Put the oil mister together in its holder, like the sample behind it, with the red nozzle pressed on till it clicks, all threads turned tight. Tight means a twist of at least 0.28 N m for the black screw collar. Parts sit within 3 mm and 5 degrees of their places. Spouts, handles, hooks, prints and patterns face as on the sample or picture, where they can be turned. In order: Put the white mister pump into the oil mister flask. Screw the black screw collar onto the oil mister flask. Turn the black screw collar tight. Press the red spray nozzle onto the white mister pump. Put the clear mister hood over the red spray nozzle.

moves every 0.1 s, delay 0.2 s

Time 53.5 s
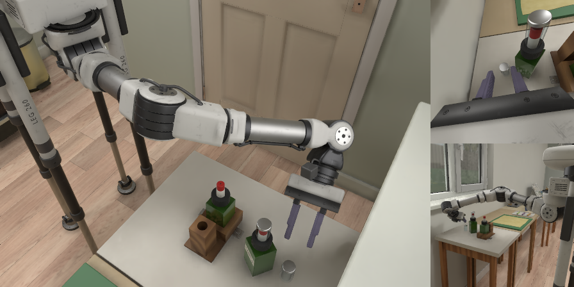C546 R540676341463561429411499546036e474617379

R500502500500500500500
R500501500
hold
hold
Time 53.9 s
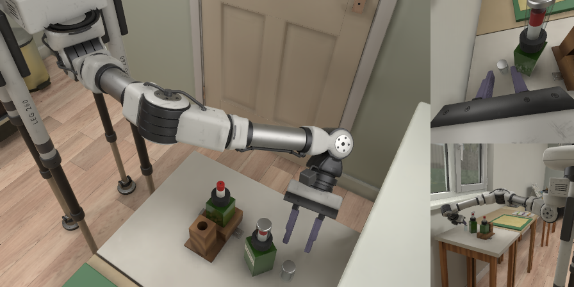C546 R539678341463560429412500547036e474618379

R499506497
R497511494
R495515490
R495513489
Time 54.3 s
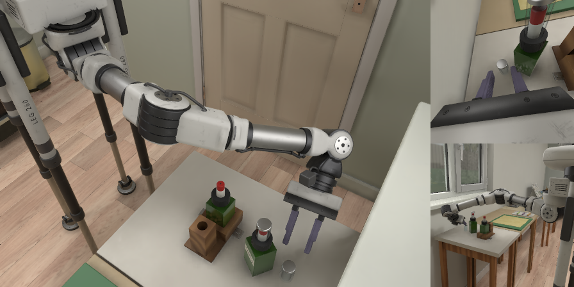C546 R539680340463560429412500547036e474619379

R494512488
R494510488
R494510488
R495509489
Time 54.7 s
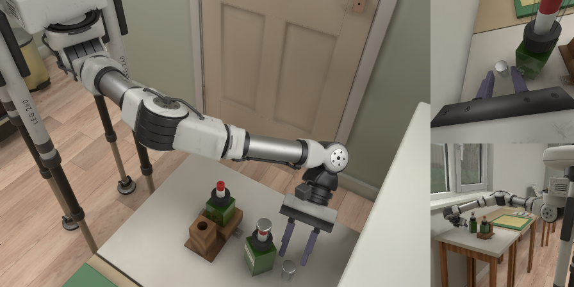C546 R537685335463560429412500547036e473622377

R496507492
R498504495
hold
hold
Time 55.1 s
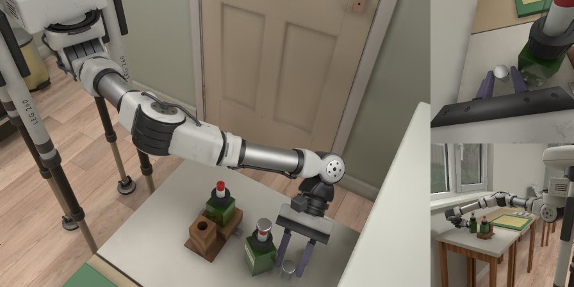C546 R535688332463560430412500547036e471623376

hold
R500500500500500500488
hold
hold
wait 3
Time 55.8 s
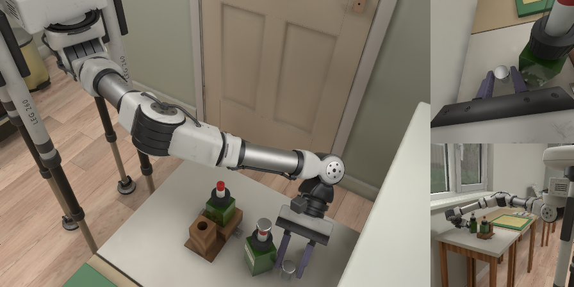C546 R535688332463560429412500547028e471623376

R501495502
R503485505
R507471510500499500500
R509458517501497500500
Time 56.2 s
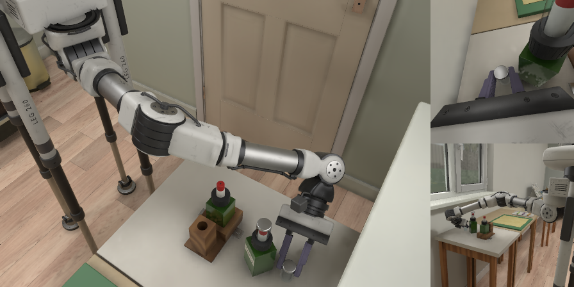C546 R535686332463560429412500547028e471622376

R510450522502493500500
R509448523503487499500
R501452523504482499500
R487457522504480499500
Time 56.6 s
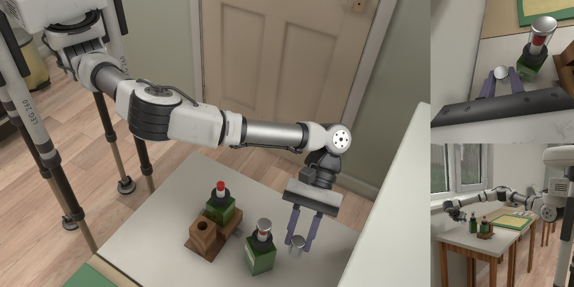C546 R540668340470562428407500538028e469610377

R472466521503479499500
R461476519501479500500
R454485517500479500500e435476482
R451489515499480500500e432492480
